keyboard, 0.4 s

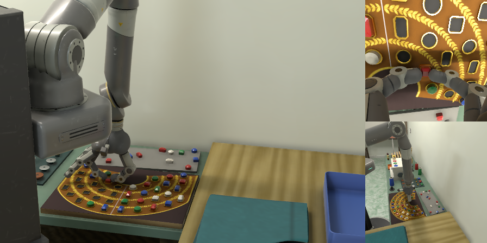R -211 863 1656, -10 99 2, -98 -11 19, 10, tips 0 -19 158, 30 118 162, 0 15 160, -30 117 162. Base. Camera 892, 1 37 93, 100 -2 0

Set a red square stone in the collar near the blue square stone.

> a5 r11 w1 z5 thumb 0 -4 0 middle 0 4 1
